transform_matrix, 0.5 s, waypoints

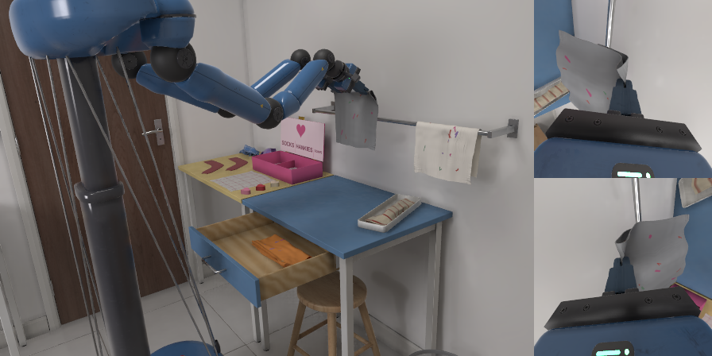R 852 -79 1251, 83 1 -56, -56 -1 -83, 2. L 851 60 1252, 82 0 -57, 57 0 82, 2. Base. Camera -307 -1307 1431, 48 83 -29, 85 -52 -7
right matrix: 0.009 -0.558 0.830 0.852 -1.000 -0.005 0.007 -0.079 0.000 -0.830 -0.558 1.251; gripper: 0.002
left matrix: -0.003 0.573 0.820 0.851 1.000 0.001 0.003 0.060 0.001 0.820 -0.573 1.252; gripper: 0.002
base: 0.000 0.000 0.000

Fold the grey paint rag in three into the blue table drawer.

right matrix: 0.009 -0.557 0.830 0.852 -1.000 -0.005 0.007 -0.079 0.000 -0.830 -0.557 1.251; gripper: 0.004
left gripper: 0.004
